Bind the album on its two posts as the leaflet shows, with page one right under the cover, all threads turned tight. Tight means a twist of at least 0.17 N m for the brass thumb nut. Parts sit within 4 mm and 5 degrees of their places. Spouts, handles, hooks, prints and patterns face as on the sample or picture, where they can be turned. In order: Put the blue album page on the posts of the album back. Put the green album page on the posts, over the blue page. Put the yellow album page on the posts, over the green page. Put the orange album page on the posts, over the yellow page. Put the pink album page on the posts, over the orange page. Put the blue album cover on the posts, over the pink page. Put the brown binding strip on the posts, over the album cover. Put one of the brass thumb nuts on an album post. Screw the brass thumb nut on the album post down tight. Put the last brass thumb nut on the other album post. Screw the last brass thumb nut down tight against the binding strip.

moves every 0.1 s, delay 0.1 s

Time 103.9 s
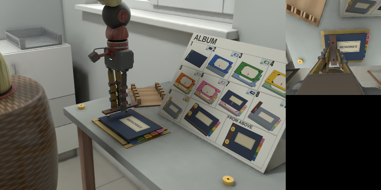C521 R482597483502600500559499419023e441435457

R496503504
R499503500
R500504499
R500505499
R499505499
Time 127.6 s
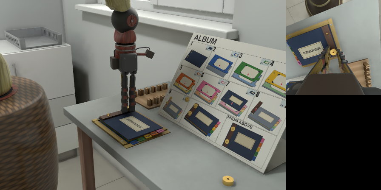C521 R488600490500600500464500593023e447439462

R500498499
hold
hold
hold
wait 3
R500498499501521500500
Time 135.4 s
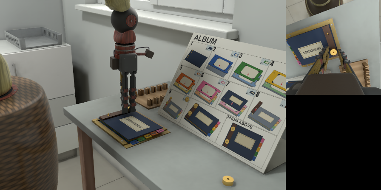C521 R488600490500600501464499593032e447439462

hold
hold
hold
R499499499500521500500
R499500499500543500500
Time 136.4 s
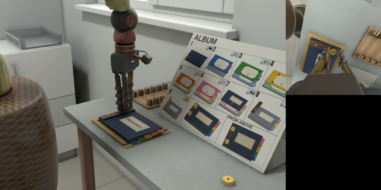C521 R488600490501600501566499575022e447439462

R498501500500554501500
R498501499500555501500
R499501499500555500500
R499501499500555500500
R499501500500554501500
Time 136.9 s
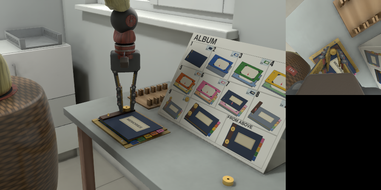C521 R488600490501600501599499487022e448439462

R499501500500554501500
R499501500500555500500
R499501500500555500500
R499501500500555500500
R500501500500554500500
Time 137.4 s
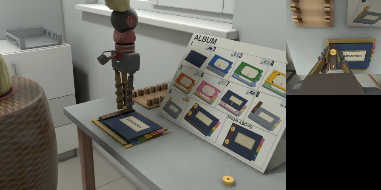C521 R488600490501600500544500410022e448439463

R500501500501554500500
R500501500501555500500
R500501500500555500500
R500501500500555500500
R500501500500554500500
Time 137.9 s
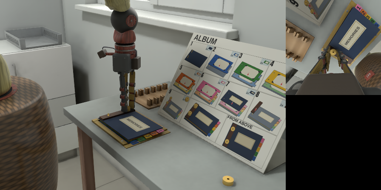C521 R488600490500600500450500413022e448439463

R500501500500554500500
R501501499500555500500
R501501499500555500500
R501501499500555500500
R500501499500554499500
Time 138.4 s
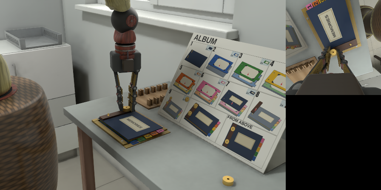C521 R488600490500600500400500493022e448439463

R500501499500554500512
R500501498500555500500
R500501498500551500500
R500501498500533500500
hold
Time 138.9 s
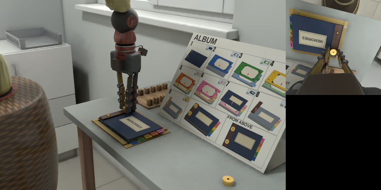C521 R488601490500600501430500571031e449439463

R499498499
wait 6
R499499499
hold
hold
R500499499
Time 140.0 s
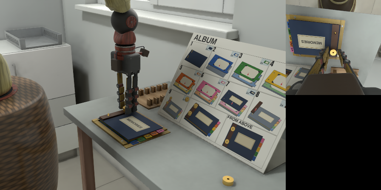C521 R488601490500600501431500572034e448439463

hold
R500498499500489500500
R500497499500468500500
R500497500500452499500
R500497500500446500500
R500497499500446500500
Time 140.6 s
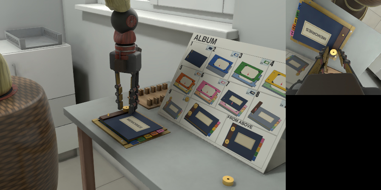C521 R488601490501600500402500522034e448439463

R500498499500446500500
R499499499500446500500
R499499499500446500500
R500498499501446500500
R500498499501445500500
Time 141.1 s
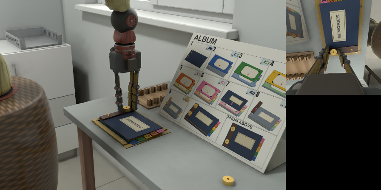C521 R488600490501600500427501431034e448438463

R500498499500445500500
R499499499500446500500
R499499500500446500500
R499499499500446500500
R500498499500445500500
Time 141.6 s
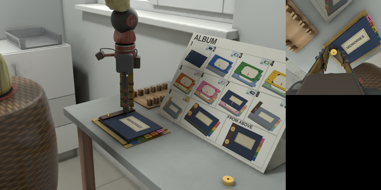C521 R488600490500600501517501401034e448439463

R500498499500445500500
R500499499500446500500
R499499499500446500500
R499499499500446500500
R499498499501446500500
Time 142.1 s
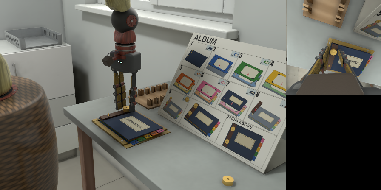C521 R488600490500600500591500459034e448439463

R500498499501446500500
R500498498500445499500
R500499499500445499500
R499499499500446500500
R500499499500446500500
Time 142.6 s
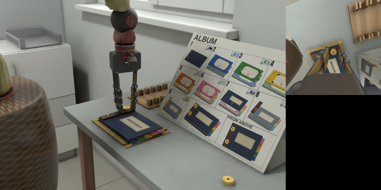C521 R488600490500600500585500553034e448439462

R500498499500446500500
R500498499500446500500
R500498499500446500500
R500499499501446500466
R500499499501445500500
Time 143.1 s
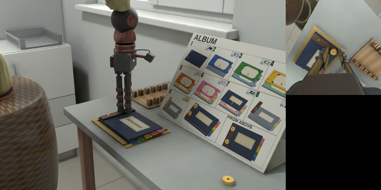C521 R488600490500600500504500600034e448439462

R500499499500457500500
R500498499500478500500
hold
hold
hold
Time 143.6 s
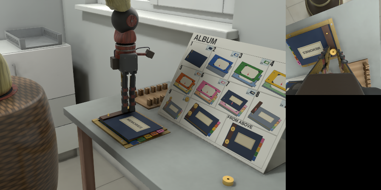C521 R488600490500600500465500594023e448439462

hold
hold
R499499499500522500500
R499500499500544500500
R499500499500555500500
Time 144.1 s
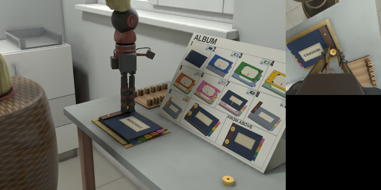C521 R488600490500600501495499600022e448439462

R499501499500555500500
R499501499500555500500
R499501499500555500500
R499501500500556500500
R499501500500556500500
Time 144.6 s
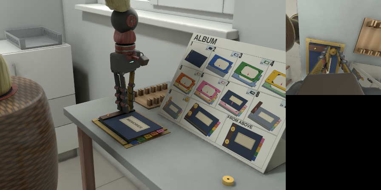C521 R488600490501600501581499559022e448439462

R499501500500555500500
R499501500500555501500
R499501500500556501500
R499501500500556500500
R499501500500555500500
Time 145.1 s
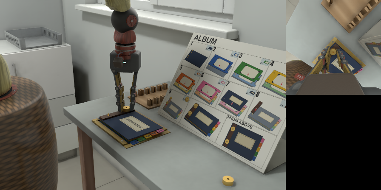C521 R488600490500600500593500464022e448439463

R499501500501555500500
R499501500501556500500
R500501501501556500500
R500501501500556500500
R500501500500556500500
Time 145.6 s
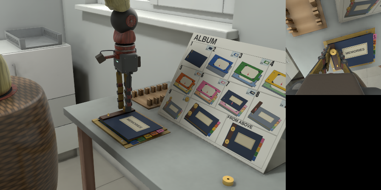C521 R488601490500600500520500402022e448439463

R501500500501556500500
R501500500501552500500
R501500500501534499500
R501500499500514499500
hold
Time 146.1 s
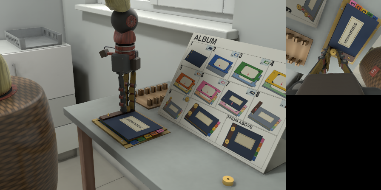C521 R488601490500600500454500411022e448439463

R501500499500502500500
R501500500500502500512
hold
hold
hold
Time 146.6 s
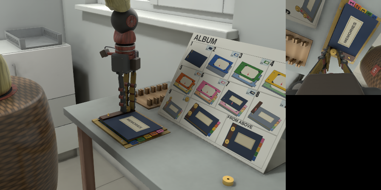C521 R488601490500600500453500412022e448439463

hold
hold
hold
hold
R500497498500499500512
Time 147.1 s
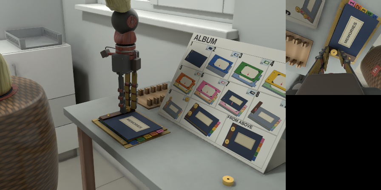C521 R488601490500600500452500412034e448439463

R502487497500498500500
R505477493500496500500
R516477480500491501500
R527485465500486503500
R534493455500484503500
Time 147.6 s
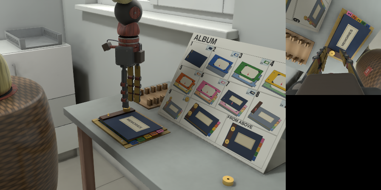C521 R495593483499600500464500407046e448435456

R535497452499483503500
R535498452499483502500
R534499452499482502500
R533500451499482501500
R532500451499482501500
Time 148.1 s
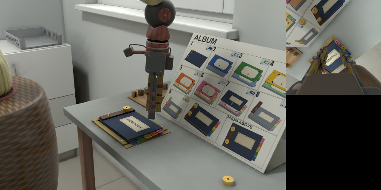C521 R513593458494600499494499400046e459438444

R532500451499482500500
R532500451499482499500
R532501450499482499500
R532501451500482498500
R532501451500482498500
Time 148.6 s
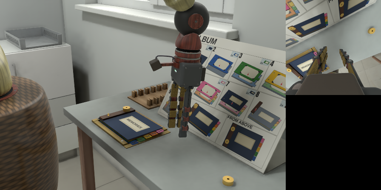C521 R530594433495600498526499403046e468443432

R531501451500482498500
R531501451500482497500
R530501452501483497500
R526501457501485497500
R522501463501487498500
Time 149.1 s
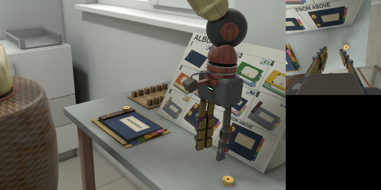C521 R546595408498600499554500416046e476449419

R516502473501490498500
R510503483501493498500
R504502492
hold
hold
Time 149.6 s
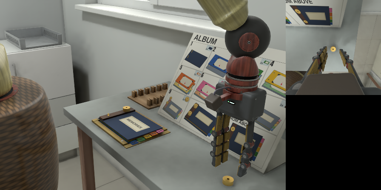C521 R552597399500600501562501422046e479453414

hold
hold
hold
R498498501
hold
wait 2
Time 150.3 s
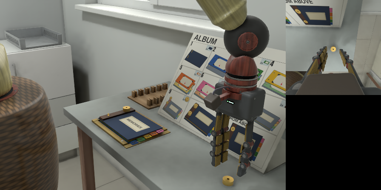C521 R551597400501600501562500422046e478453414

R499506500499499500494
R498514500499498500500
R498517501
R498514501
R498512500
